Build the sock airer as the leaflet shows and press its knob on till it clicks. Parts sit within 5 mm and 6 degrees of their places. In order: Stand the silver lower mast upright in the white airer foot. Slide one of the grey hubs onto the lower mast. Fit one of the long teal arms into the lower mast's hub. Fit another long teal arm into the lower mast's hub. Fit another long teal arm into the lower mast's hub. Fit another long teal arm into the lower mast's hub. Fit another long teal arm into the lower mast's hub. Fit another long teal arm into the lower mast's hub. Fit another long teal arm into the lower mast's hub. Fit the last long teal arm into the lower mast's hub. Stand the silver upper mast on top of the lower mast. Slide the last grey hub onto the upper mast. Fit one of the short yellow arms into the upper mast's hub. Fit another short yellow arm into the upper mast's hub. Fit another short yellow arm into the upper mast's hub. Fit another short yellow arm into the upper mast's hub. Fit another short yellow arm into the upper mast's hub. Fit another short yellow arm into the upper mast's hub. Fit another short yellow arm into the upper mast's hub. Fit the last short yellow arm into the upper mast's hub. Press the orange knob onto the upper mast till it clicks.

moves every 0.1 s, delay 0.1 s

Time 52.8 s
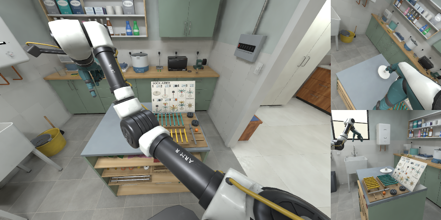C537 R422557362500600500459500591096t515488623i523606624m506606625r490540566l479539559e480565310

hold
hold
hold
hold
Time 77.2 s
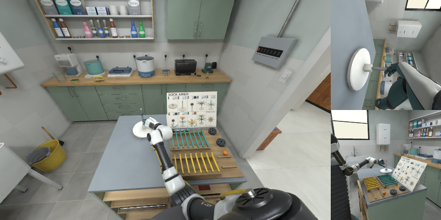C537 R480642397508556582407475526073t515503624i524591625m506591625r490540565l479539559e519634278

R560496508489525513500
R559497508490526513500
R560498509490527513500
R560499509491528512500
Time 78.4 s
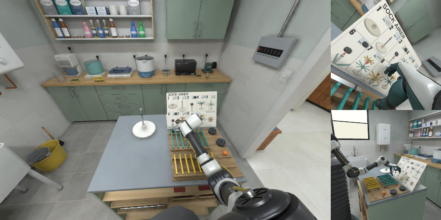C537 R560645403526594522520473594073t515503624i524591625m506591625r490540566l479539560e560624294

R554505499496530512500
R553505497496530512500
R547505496496528511500
R539505495497525510500
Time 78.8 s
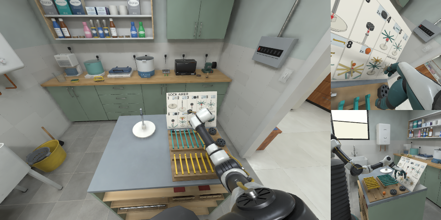C537 R583648402514599506563486576073t515503624i524591625m506591625r490540566l479539560e566617301

R530507494498522508500
R522508494498518507500
R514508495499513505500
R507508496499509504500
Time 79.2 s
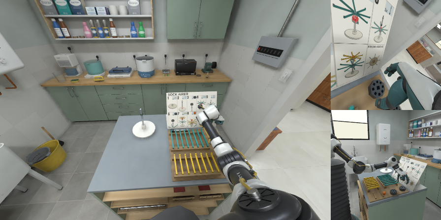C537 R593652400503600501583497556073t515503624i524591625m506591625r490540566l479539560e567613305

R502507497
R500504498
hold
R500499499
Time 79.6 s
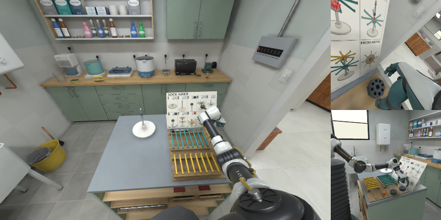C537 R596656400500600500587501549073t515503624i524591625m506591625r490540566l479539560e566612306

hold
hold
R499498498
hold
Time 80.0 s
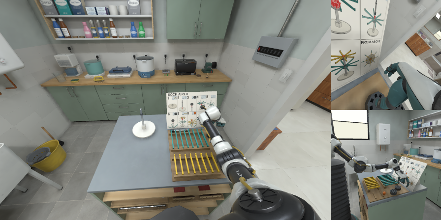C537 R596656400500600500587500549073t515503624i524591625m506591625r490540566l479539560e566612306

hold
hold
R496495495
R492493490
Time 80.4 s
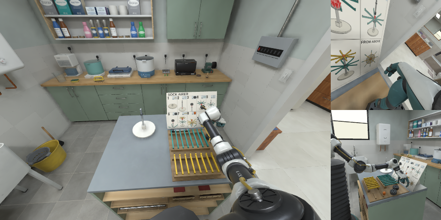C537 R596656400500600500587500549073t515503624i524591625m506591625r490540566l479539560e566612306

R488495482501501500500
R486498477
R486500478500500500500
R488501483
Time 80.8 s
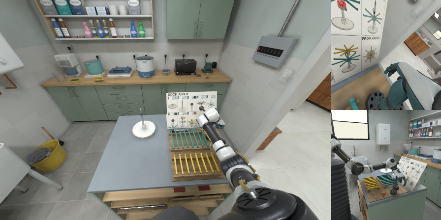C537 R591655393500600501587500549073t515503624i524591625m506591625r490540566l479539560e570616299

R491502489
R494501493
hold
hold
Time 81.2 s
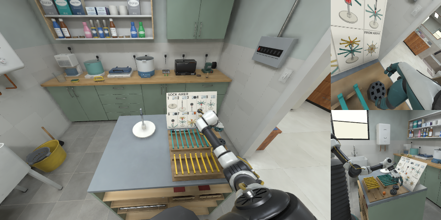C537 R587656389500600501587500549073t515503624i524591625m506591625r490540566l479539560e572618295

hold
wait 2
R498502498
R497506497
R495511496
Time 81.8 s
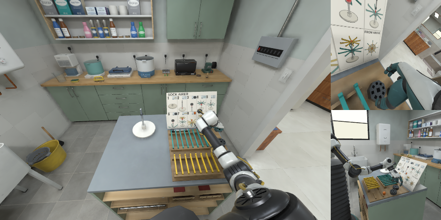C537 R587657388500600500587500549073t515503624i524591625m506591625r490540566l479539560e572618295

R495514495
R496516496
R498515498
R500510499
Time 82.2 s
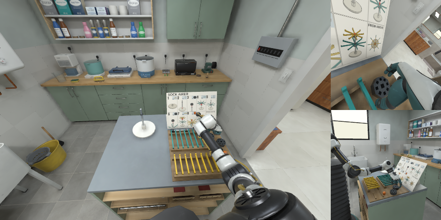C537 R585663387500600500587500549073t515503624i524591625m506591625r490540566l479539560e570621293

R500505499
R499502499
hold
hold
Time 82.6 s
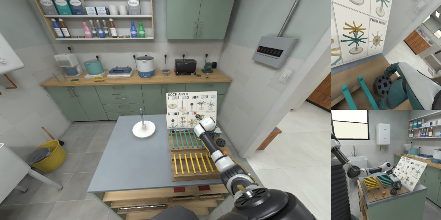C537 R586667387500600500587500549073t515503624i524591625m506591625r490540566l479539560e568622293

hold
Rt500505500i500495500m500495500
hold
Rt500505500i500495500m500495500
